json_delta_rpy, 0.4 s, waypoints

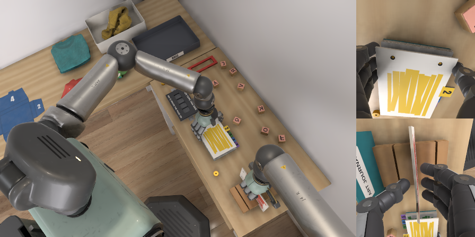R 428 -244 918, -3 0 -100, -94 34 3, 15, tips 0 -18 145, 23 15 147, 0 16 147, -23 16 146. L 532 68 836, 0 -3 -100, 96 -26 1, 105, tips 0 62 145, 23 -58 147, 0 -60 146, -23 -63 147. Base. Camera 191 -289 1892, 24 41 -88, 68 -72 -15

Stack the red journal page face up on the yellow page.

{"right": {"position": {"x": 0.0, "y": 0.1, "z": -1.9}, "rotation": {"roll": 0.1, "pitch": 0.0, "yaw": 0.0}, "grip": 0.02, "thumb": {"thumb_x": 0.0, "thumb_y": 6.3, "thumb_z": 0.0}, "index": {"index_x": 0.0, "index_y": -8.2, "index_z": 0.1}, "middle": {"middle_x": 0.0, "middle_y": -8.3, "middle_z": 0.1}, "ring": {"ring_x": 0.0, "ring_y": -8.1, "ring_z": 0.1}}, "left": {"position": {"x": -0.4, "y": 0.4, "z": -12.9}, "grip": 0.71, "thumb": {"thumb_x": 0.0, "thumb_y": -13.3, "thumb_z": 1.4}, "index": {"index_x": 0.0, "index_y": 8.2, "index_z": 1.1}, "middle": {"middle_x": 0.0, "middle_y": 8.3, "middle_z": 1.1}, "ring": {"ring_x": 0.0, "ring_y": 5.3, "ring_z": 1.1}}, "base": {"forward": -0.1, "left": 0.0, "turn_left": 0.0}}
